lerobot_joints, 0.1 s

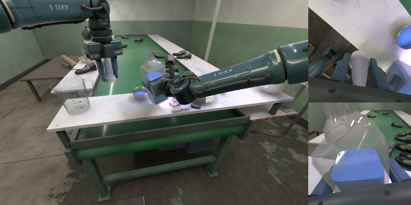R joints 118 13 -128 96 8 -38 -68, 628 47 151, 85 48 -21, 51 -83 21, 82. L joints 127 24 -123 62 -53 93 74, 560 207 187, 1 0 -100, 71 -70 0, 38. Torso joints 260. Camera 118 7 375, 83 6 -56, 8 -100 0
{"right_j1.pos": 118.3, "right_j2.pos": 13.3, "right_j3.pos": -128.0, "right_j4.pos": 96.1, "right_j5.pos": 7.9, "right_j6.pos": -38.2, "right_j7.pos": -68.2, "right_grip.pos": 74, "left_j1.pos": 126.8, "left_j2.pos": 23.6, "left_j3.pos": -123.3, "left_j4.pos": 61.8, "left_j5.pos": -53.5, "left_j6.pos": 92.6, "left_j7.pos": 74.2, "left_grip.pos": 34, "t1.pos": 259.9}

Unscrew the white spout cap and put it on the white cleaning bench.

{"right_j1.pos": 117.1, "right_j2.pos": 11.1, "right_j3.pos": -129.1, "right_j4.pos": 87.9, "right_j5.pos": 8.3, "right_j6.pos": -34.6, "right_j7.pos": -77.7, "right_grip.pos": 69, "left_j1.pos": 122.4, "left_j2.pos": 25.1, "left_j3.pos": -122.5, "left_j4.pos": 64.2, "left_j5.pos": -56.7, "left_j6.pos": 88.2, "left_j7.pos": 61.0, "left_grip.pos": 29, "t1.pos": 260.1}
